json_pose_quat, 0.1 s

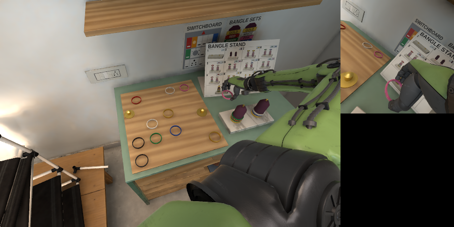R 392 -638 109, 13 0 -99, 97 -22 13, 54, tips 14 13 124, 21 82 125, 4 82 125, -13 77 122. Base. Head -37 53. Camera 109 -45 707, 48 -36 -80, -60 -80 0
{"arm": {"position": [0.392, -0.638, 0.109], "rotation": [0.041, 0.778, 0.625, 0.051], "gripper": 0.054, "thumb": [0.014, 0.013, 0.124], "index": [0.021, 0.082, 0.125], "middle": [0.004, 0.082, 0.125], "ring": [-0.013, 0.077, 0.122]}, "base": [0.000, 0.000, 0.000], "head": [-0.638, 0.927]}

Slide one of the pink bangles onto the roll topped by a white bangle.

{"arm": {"position": [0.370, -0.662, 0.132], "rotation": [0.015, 0.728, 0.684, 0.048], "gripper": 0.040, "thumb": [0.014, 0.020, 0.124], "index": [0.021, 0.079, 0.125], "middle": [0.004, 0.079, 0.124]}}
